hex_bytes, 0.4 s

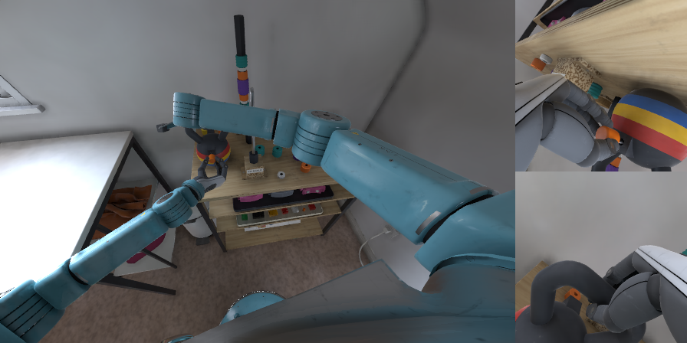R -175 363 498, -1 95 32, -9 -32 94, 0, tips 15 40 123, 21 55 125, 5 49 122. L -157 438 398, -18 -4 98, -84 -51 -17, 13, tips 15 -32 124, 21 -59 125, 3 -60 125. Base. Camera 532, 0 78 63, 100 0 0

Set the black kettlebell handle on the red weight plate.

800800800800800800FEF8008008008008008008008008008087F68B9800800800FE8800800800800800800800800800800800800
